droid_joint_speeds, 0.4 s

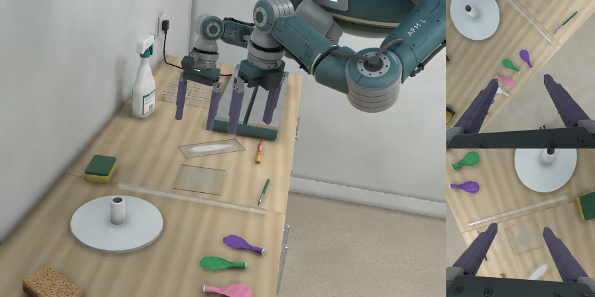R joints -19 4 22 120 18 -97 141, 209 -275 230, 15 9 -99, 41 -91 -2, 80. L joints 54 10 -75 107 -121 98 0, 241 -29 342, -3 -13 -99, -100 -3 3, 80. Torso joints 940. Camera 869 696 801, -54 -69 -48, -82 57 10

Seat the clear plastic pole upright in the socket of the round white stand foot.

[0.00, 0.00, 0.00, 0.01, 0.00, -0.01, 0.00, 0.00, 0.01, 0.00, 0.00, 0.01, 0.01, 0.01, 0.01, 0.00, -0.090]
